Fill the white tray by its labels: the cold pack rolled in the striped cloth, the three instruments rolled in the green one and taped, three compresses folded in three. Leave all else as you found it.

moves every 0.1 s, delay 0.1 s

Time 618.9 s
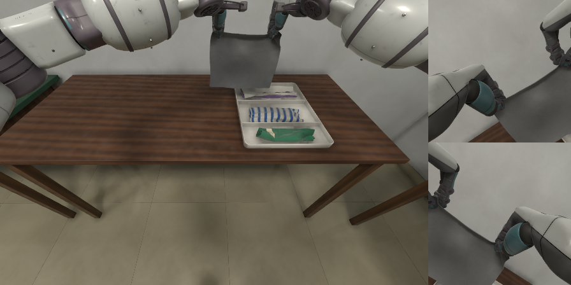C549 R556550437495587550491450586000t521549654i525565655m506561655e634541302 L503550436505587549491550414000t520453653i531438655m506440654e399532323 E500549

R523499517 L523500516t503483494i499513495m501505497e528497510
R524500517 L523501516t503481493i500514494m500505497e528497509
R523500516 L523500516t504478492i499516493m500506496e528497508
R523500516 L523500516t503476491i497517493m500507496
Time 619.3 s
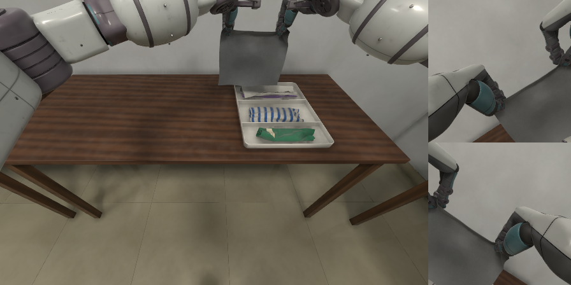C549 R564549443494587550490450586000t521549654i525565655m506561655e634540301 L512550442505587549491550414000t521453653i531438655m506440654e411531327 E500549

R523500516 L523500516
R524501517 L523501516
R524500517 L523501516
R524500517 L523501516
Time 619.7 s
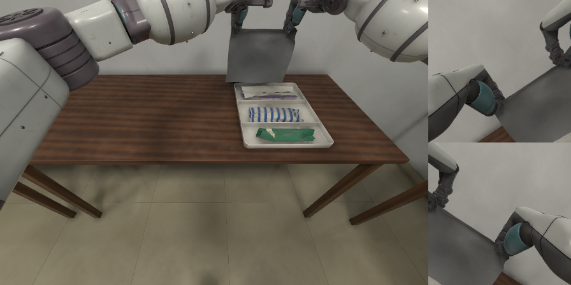C549 R575550451494587550490450586000t521549654i525565655m506561655e633540302 L522550450505587549491550414000t519453653i528438655m505441653e423531331 E500549

R523500516 L522501516e531497504
R522501516 L522500516e532496503
R522501516 L522500516e533497502
R522500516 L521501515
